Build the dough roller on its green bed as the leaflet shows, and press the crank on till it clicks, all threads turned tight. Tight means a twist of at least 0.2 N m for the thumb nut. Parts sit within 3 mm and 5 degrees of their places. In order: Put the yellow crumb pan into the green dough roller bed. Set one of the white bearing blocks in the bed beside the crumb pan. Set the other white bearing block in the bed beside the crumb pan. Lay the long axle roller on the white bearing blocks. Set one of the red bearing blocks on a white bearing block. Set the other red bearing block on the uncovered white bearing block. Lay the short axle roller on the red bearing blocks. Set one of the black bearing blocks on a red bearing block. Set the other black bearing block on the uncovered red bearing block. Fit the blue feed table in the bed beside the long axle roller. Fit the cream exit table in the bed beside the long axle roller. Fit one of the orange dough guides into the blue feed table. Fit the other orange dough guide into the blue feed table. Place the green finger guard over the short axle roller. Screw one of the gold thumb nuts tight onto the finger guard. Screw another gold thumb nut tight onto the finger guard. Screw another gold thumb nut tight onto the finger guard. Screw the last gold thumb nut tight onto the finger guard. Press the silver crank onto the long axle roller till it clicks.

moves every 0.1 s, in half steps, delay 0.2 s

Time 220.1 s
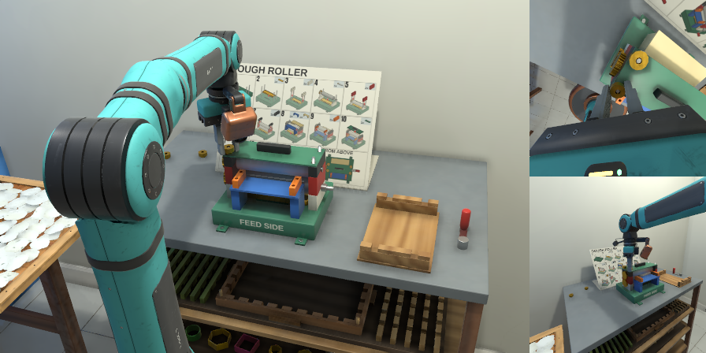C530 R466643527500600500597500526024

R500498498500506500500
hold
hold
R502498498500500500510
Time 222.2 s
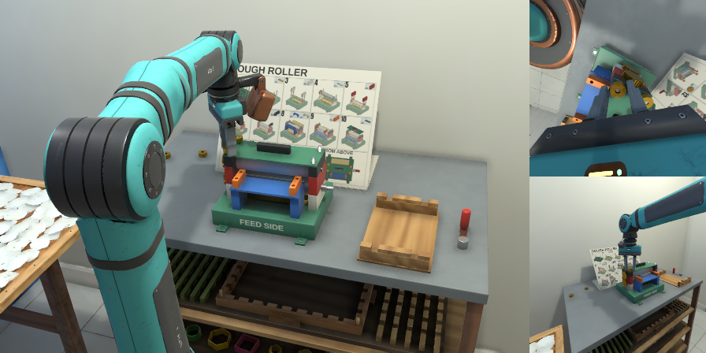C530 R466643526500600500438500579032

R499498498501378502500
R499498498501378502500
R499498498500378500500
R500498498500378500500
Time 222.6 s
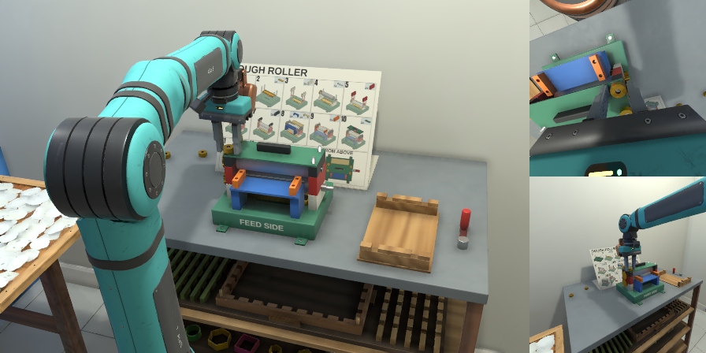C530 R466643526500600500402500520032

R500498498500378500500
R501498498500378500500
R501498498500376500500
R500496497500376500500
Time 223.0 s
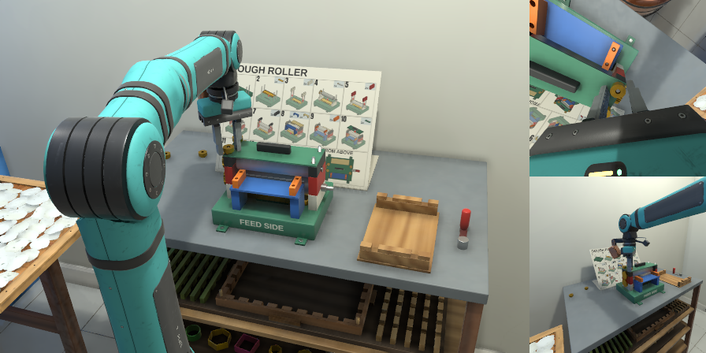C530 R466643526500600499417500444032

R499496498500378500500
R499498498500378500500
R499498498500378500500
R500498498500376500500
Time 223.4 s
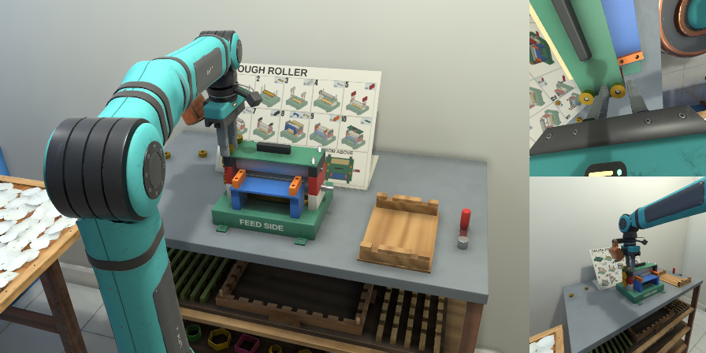C530 R466643526501600500482500402032

R500498498500378500500
R501498498500378500500
R501498498500394500500
R498498499500434500500
